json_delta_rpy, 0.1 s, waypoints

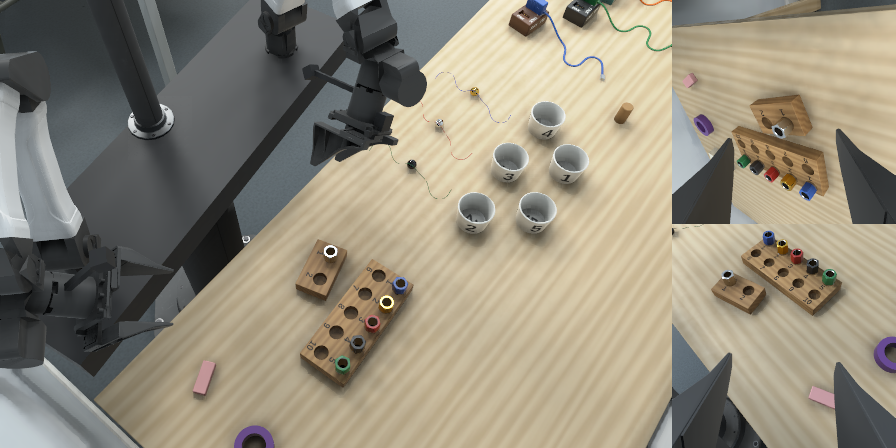R 263 -307 986, 56 51 -65, 57 -81 -15, 75. L 306 71 904, 5 -63 -78, 19 77 -61, 75. Camera 634 -489 1778, -24 44 -86, 87 50 1

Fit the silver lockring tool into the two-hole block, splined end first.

{"left": {"position": {"x": 12.3, "y": -18.1, "z": -12.9}, "rotation": {"roll": 6.1, "pitch": -10.0, "yaw": -12.5}}}
